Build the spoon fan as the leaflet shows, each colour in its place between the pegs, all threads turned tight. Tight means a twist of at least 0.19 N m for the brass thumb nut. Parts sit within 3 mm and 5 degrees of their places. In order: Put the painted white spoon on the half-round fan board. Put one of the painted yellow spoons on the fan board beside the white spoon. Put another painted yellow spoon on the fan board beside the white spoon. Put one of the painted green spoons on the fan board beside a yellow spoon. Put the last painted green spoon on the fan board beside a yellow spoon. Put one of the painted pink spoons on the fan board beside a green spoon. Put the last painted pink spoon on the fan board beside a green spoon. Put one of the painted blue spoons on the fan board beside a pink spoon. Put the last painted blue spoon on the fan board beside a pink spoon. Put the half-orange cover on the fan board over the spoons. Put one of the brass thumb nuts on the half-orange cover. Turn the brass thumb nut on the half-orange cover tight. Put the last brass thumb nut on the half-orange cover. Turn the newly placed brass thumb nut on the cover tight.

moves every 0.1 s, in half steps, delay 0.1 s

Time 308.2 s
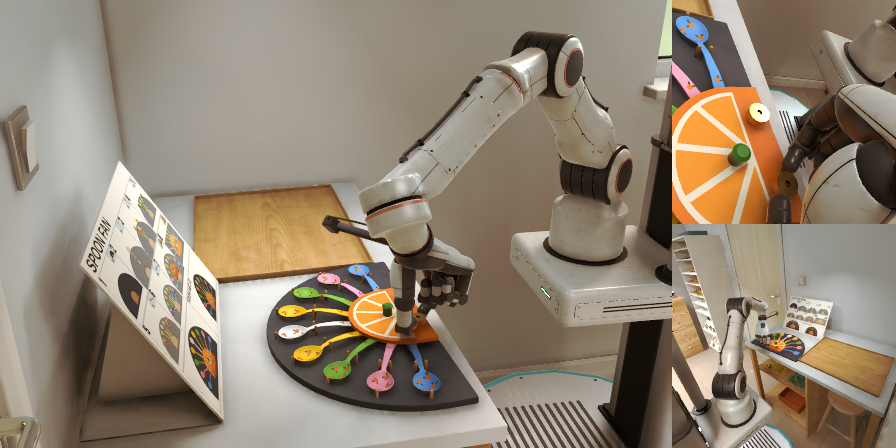C523 R536646491500600499545501589014t524541654i525589656m509564589r486560580l469559572e590547533

R501496504502390502500
R500496502502412504500t501507500i500496501m500498516r500498514l501496512
R502496502502446504500t501501500i500496501
Ri500495500m500499512r500499510l501498509
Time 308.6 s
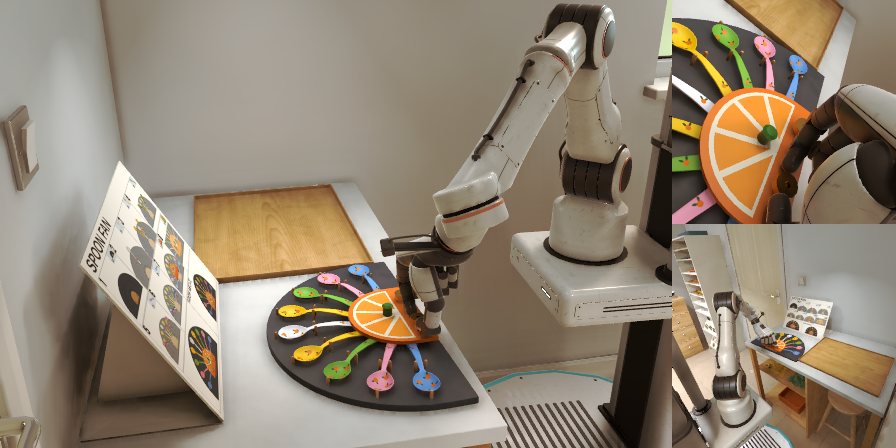C523 R535646492500600499471501596011t524543655i525588656m509563594r486558584l469557576e603536538

R502498502500510500500t500501499i500499499
R502498502500544500500t499505498i500498498m500500499r500500498l501501499
R500500500500578500500t500507498i501496497m500500495r500500496l501500496
R500500500500600500500i501495498r500500496l501501496
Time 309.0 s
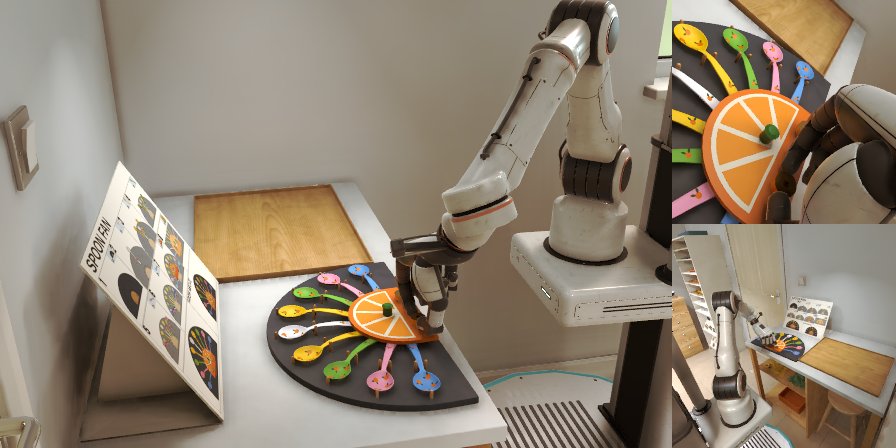C523 R536646492500600499476501597009t525544654i525586656m509561605r486557593l470556584e603537537

R500502500500606500500m500500495r500500496l501501496
R500502500500592498500m500500496r500500496l501501496
R500500502498560498500t502506498m500500496r500501496
R500500502498530498500m500500496r500501496l500500497
